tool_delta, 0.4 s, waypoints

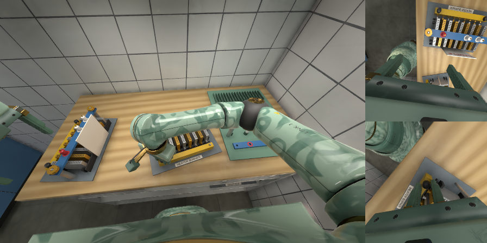R -81 459 169, 0 100 0, -90 0 44, 25. L -363 268 115, 0 100 1, 8 -1 100, 110. Base. Camera 516, 0 79 61, 100 0 0

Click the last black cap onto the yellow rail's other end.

R477484444500501497505 L500500500 B500500500
